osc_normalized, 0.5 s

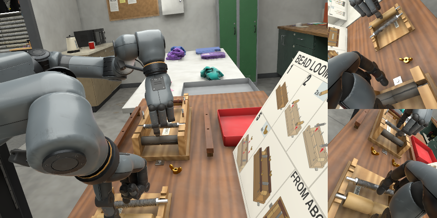R 544 -352 63, 0 1 -100, 26 97 0, 21, tips 17 21 123, 26 72 125, 6 44 75, -13 40 67. L 577 -75 94, 0 21 -98, -24 95 21, 20, tips 16 -21 124, 26 -72 125, 6 -44 75, -13 -40 67. Camera 686 -702 370, -14 93 -34, 99 11 -10

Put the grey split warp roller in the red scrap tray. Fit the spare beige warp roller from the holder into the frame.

[-0.001, 0.004, -0.162, -0.004, 0.005, 0.000, 0.56, 0.000, 0.000, 0.000, 0.000, 0.000, 0.000, 0.000, 0.000, 0.000, 0.000, 0.000, 0.000, 0.001, -0.003, -0.215, -0.007, -0.012, 0.005, 0.58, 0.000, 0.000, 0.000, 0.000, 0.000, 0.000, 0.000, 0.000, 0.000, 0.000, 0.000, 0.000]
